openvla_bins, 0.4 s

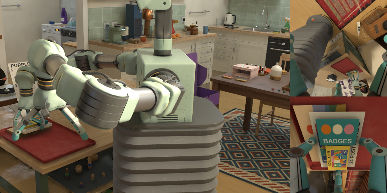R -546 135 1677, -2 95 30, 31 29 -91, 113, tips 0 -69 147, 56 31 147, -53 29 148. L -270 100 1050, -5 87 49, -81 25 -52, 142, tips 0 109 127, 95 -55 129, -95 -55 129. Base. Camera 1587, 3 -95 -30

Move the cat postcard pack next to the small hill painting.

110 128 146 128 125 126 176 128 129 128 129 127 128 127 127 128 128 128 128 128 128 128 255 128 128 128 128 128 128 128 128 128 128 128 128
